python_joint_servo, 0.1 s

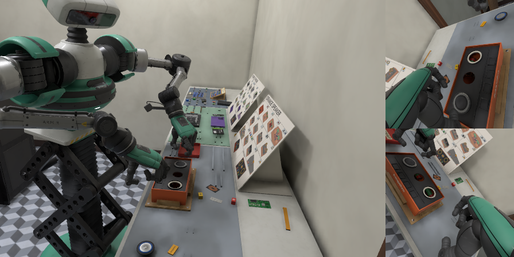R joints 98 83 -107 130 74 -42 12, 406 -206 930, 0 0 -100, 76 65 0, 30, tips 16 16 107, 16 78 107, 6 43 74, -10 40 66, -21 39 59. L joints 86 51 -100 129 43 -59 61, 406 51 903, 0 1 -100, -86 51 1, 30, tips 16 -15 107, 16 -77 107, 7 -44 69, -10 -41 60, -22 -41 54. Torso joints 277. Base. Camera 704 -752 1347, -28 88 -37, 94 33 5
right.servo_j([1.707, 1.442, -1.866, 2.276, 1.287, -0.739, 0.212])
right.gripper.move(0.030)
right.move_thumb(0.016, 0.016, 0.107)
right.move_index(0.016, 0.078, 0.107)
right.move_middle(0.006, 0.043, 0.074)
right.move_ring(-0.010, 0.040, 0.066)
right.move_little(-0.021, 0.039, 0.059)
left.servo_j([1.507, 0.883, -1.747, 2.250, 0.745, -1.036, 1.064])
left.gripper.move(0.030)
left.move_thumb(0.016, -0.015, 0.107)
left.move_index(0.016, -0.077, 0.107)
left.move_middle(0.007, -0.044, 0.069)
left.move_ring(-0.010, -0.041, 0.060)
left.move_little(-0.022, -0.041, 0.054)
torso.move(0.277)
base.move(0.000, 0.000, 0.000)

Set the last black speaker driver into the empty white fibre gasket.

right.servo_j([1.708, 1.442, -1.865, 2.277, 1.287, -0.740, 0.212])
right.gripper.move(0.029)
right.move_ring(-0.010, 0.041, 0.065)
left.servo_j([1.511, 0.883, -1.747, 2.250, 0.751, -1.037, 1.062])
left.move_thumb(0.016, -0.016, 0.107)
left.move_index(0.016, -0.078, 0.108)
left.move_middle(0.007, -0.044, 0.072)
left.move_ring(-0.010, -0.040, 0.065)
left.move_little(-0.021, -0.039, 0.057)
